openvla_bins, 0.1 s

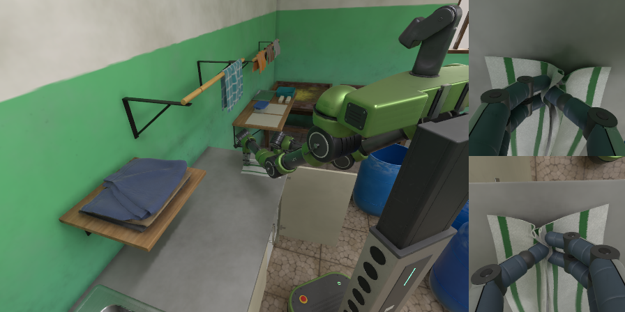R 267 56 1485, 4 82 57, -28 55 -79, 0, tips 0 -6 142, 12 6 144, -12 6 144. L 86 36 1534, 6 83 56, 28 -55 79, 0, tips 0 5 144, 12 -5 147, -12 -5 146. Base. Camera 1838, -5 -83 -56

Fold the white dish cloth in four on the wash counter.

129 123 125 132 129 130 0 128 128 128 128 128 128 128 128 128 128 123 126 131 130 129 0 128 128 128 128 128 128 128 128 128 128 128 128
